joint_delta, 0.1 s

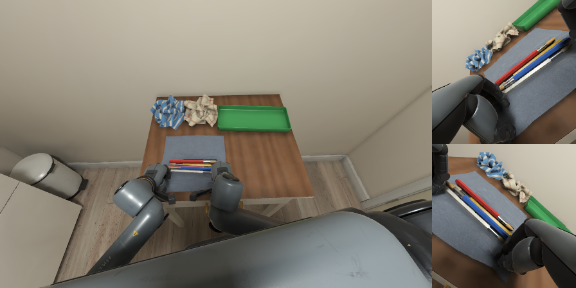R joints -8 30 -59 125 -26 -83 71, 354 -76 817, -1 0 -100, 99 -17 -1, 0, tips 16 45 123, 24 52 125, 6 50 125, -13 47 121. L joints -14 34 -43 128 -10 -63 40, 394 116 817, 3 0 -100, -97 23 -3, 31, tips 16 -23 123, 26 -71 125, 6 -71 124, -14 -68 121. Torso joints 695. Base. Head -13 56. Camera 118 -16 1438, 54 -12 -83, -22 -98 0

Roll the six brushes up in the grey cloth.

R500500500500500500500500t504520491i499486494m500494497r500500500 L498500500496496507502477t502483496i499508498m500505499r501502500 B500500500
